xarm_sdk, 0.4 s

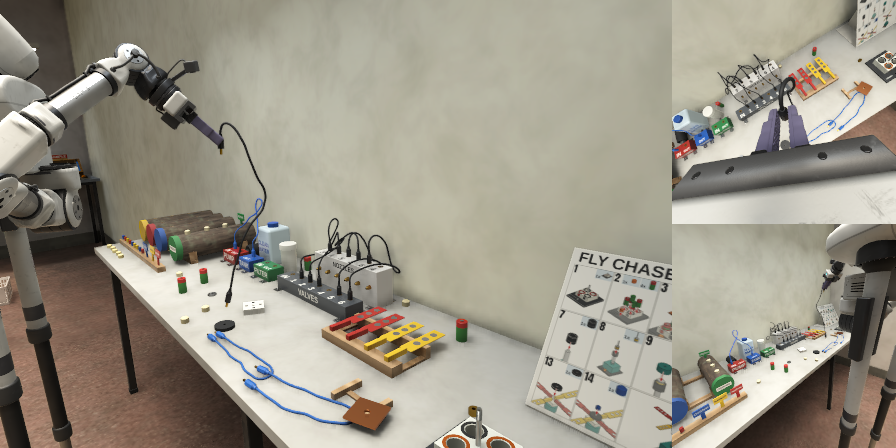R 615 -200 489, 71 -7 -71, -10 -99 0, 13. Base. Camera 482 -1218 504, 37 90 -22, 92 -38 -4
arm.set_servo_cartesian([614.8, -200.2, 488.5, -180.0, -45.1, -5.9])
arm.set_gripper_position(101)
base.move(0.0, 0.0, 0.0)

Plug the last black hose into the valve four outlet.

arm.set_servo_cartesian([614.8, -199.0, 488.9, -180.1, -45.2, -5.8])
arm.set_gripper_position(0)
base.move(5.1, -1.1, -2.0)
